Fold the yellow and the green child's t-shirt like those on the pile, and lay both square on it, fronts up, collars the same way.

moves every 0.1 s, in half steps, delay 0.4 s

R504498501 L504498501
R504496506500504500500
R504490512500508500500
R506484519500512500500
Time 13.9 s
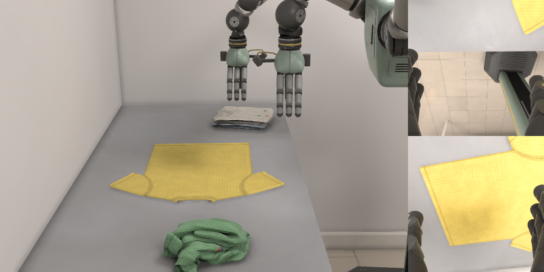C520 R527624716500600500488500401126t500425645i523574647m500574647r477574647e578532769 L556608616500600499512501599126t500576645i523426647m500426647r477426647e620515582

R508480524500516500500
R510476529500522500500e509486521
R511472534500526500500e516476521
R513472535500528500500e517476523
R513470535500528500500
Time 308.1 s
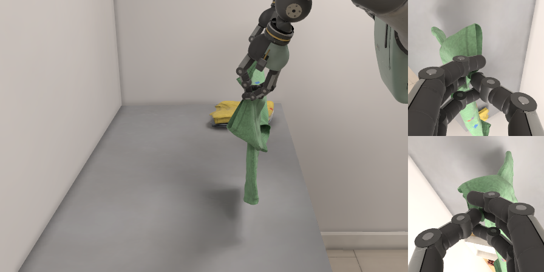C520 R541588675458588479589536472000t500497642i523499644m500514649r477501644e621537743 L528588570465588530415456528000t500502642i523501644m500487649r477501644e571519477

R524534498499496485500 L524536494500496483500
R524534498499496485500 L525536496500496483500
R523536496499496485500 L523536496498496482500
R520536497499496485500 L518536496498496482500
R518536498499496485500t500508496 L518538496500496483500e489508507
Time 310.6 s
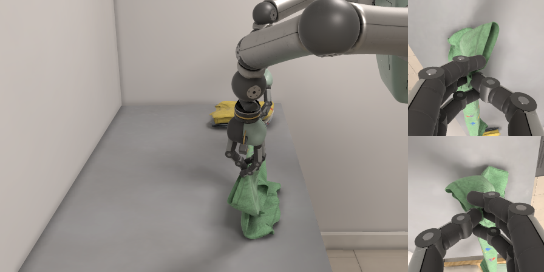C520 R536636677491596473598504480000t500498642i523499644m500514649r477501644e599546738 L522636571498596529403491522000t500502642i523501644m500487649r477501644e553539488

R460538504499500502500 L460540504502500501500
R460540504 L460538504
R460538504497500501500 L461538502501500503500
R460536504e462516475 L460538504503500503500
R460536504499500504500e463514473 L458536504e482522532
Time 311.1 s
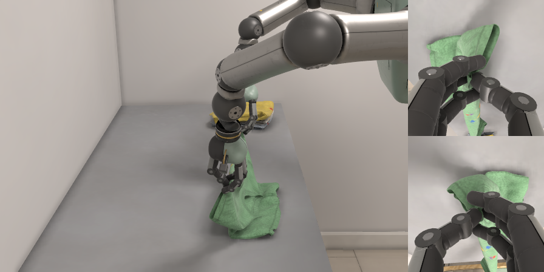C520 R524648678490595472598504479000t500498642i523499644m500514649r477501644e590550733 L511648572498595530403491521000t500502642i523501644m500487649r477501644e547545494

R458536504 L458536504502500501500e479520539
R457536505499500502500 L457536505502500501500
R457538505 L458538504
R458536504499500502500 L457534505502500501500
R458534504 L458534504
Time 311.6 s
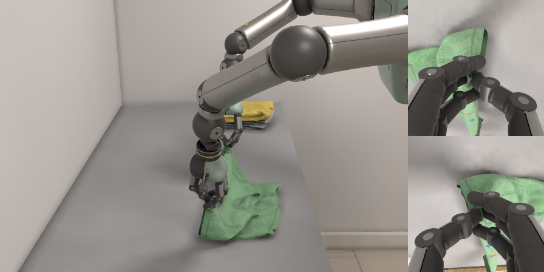C520 R513659680489595470598505479000t500498642i523499644m500514649r477501644e581554727 L499659573497595532403490521000t500502642i523501644m500487649r477501644e543551502

R456534505499500502500 L458536504501500503500
R456534505 L456534505503500503500
R456530505499500502500 L456530505
R457528505 L457528505
R462526505499502502500 L462524505
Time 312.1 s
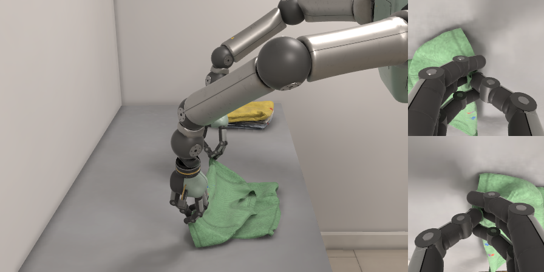C520 R500669681489594469598505479000t500498642i523499644m500514649r477501644e571562717 L486670575498594533403490521000t500502642i523501644m500487649r477501644e538559513

R467518503 L469518503502498501500
R471514502499500502500 L473514503
R478508502 L478510501501500503500
R484506503 L485506501
R491500501 L492502499
